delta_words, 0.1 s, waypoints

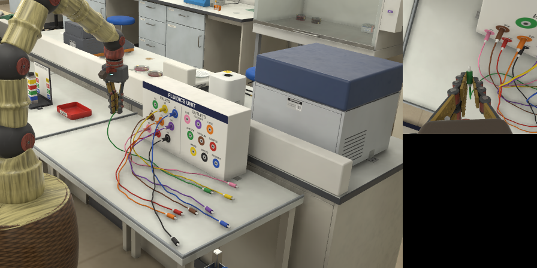R -299 709 1871, 2 100 6, 92 0 -39, 12. Base. Camera 889, 2 39 92, 100 -4 0

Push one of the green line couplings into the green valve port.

R right 63 up 16 near 1 tipnear 1 cw 20 close 12 B500501500
